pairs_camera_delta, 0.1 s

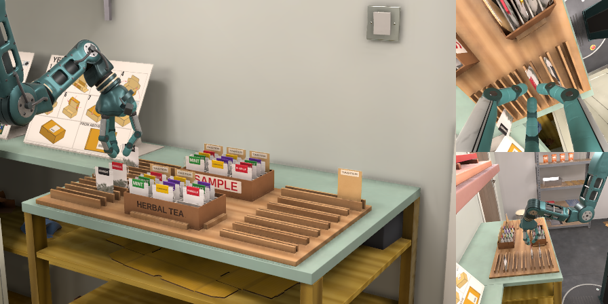R -270 -4 1867, 1 96 26, -100 0 5, 20, tips 0 -18 153, 16 9 152, -16 9 153. Base. Camera 614, -1 -96 -27

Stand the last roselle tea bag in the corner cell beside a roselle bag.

position x=-1 y=+21 z=+5 grip=-6 thumb thumb_x=+0 thumb_y=+5 thumb_z=+0 index index_x=-3 index_y=-2 index_z=+0 middle middle_x=+4 middle_y=-2 middle_z=+0 | base forward=+0 left=+0 turn_left=+0.0
